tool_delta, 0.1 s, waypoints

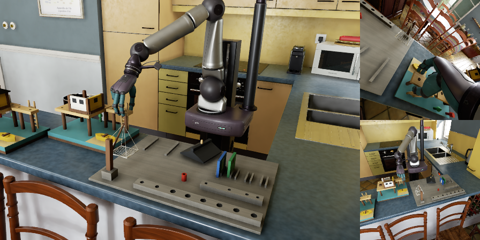R -194 375 1044, -1 100 -1, -46 -1 -89, 45, tips 15 17 124, 24 77 126, 7 76 125, -10 41 59, -22 41 54. Base. Camera 496, 1 36 93, 100 -3 0

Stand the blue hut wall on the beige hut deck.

R500500500502500499501t500500500i500501500m500499500r500499504l501499504 B500500500
